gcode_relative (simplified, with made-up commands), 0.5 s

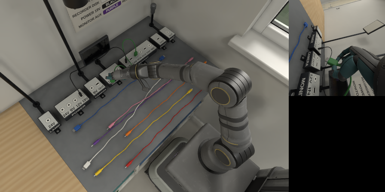R 612 99 939, 63 12 -77, 37 82 43, 8, tips 15 25 91, 15 52 93, 6 38 53. Base. Camera 213 326 1655, 29 -34 -90, -69 -72 5

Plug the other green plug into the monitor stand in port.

G91 G1 X19.4 Y-20.9 Z-2.2 A-15.2 B-7.7 C12.2 S0.0
